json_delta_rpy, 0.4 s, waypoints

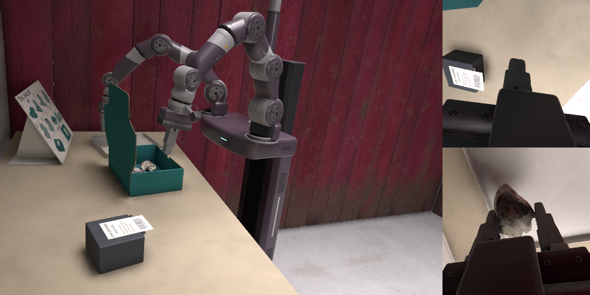R 478 -408 95, 1 -1 -100, -100 -3 -1, 50. L 465 245 210, 21 -1 -98, -98 1 -21, 0. Base. Camera 859 1165 551, -51 -80 -30, -86 50 11

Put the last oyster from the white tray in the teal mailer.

{"right": {"position": {"x": -22.3, "y": 120.8, "z": 15.8}, "rotation": {"roll": 0.4, "pitch": 0.4, "yaw": 30.9}, "grip": 0.46}, "left": {"position": {"x": 0.4, "y": 0.5, "z": -0.3}}, "base": {"forward": 0.0, "left": 0.1, "turn_left": 0.0}}
